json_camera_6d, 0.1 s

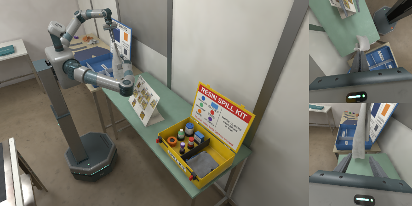R -309 -343 1898, -29 -7 95, 93 -25 27, 70. L -405 -613 1945, 12 80 59, -96 24 -14, 3. Base. Camera 2094, -4 -78 -63
{"right": {"position": [-0.309, -0.343, 1.898], "rotation": [-0.222, -0.965, -0.143, 0.930, -0.253, 0.267], "gripper": 0.070}, "left": {"position": [-0.405, -0.613, 1.945], "rotation": [0.253, 0.550, -0.796, -0.960, 0.242, -0.138], "gripper": 0.003}, "base": [0.000, 0.000, 0.000]}

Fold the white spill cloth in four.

{"right": {"position": [-0.309, -0.343, 1.898], "rotation": [-0.222, -0.965, -0.143, 0.930, -0.253, 0.267], "gripper": 0.070}, "left": {"position": [-0.406, -0.612, 1.945], "rotation": [0.048, 0.597, -0.801, -0.993, 0.112, 0.024], "gripper": 0.006}, "base": [0.000, 0.000, 0.000]}
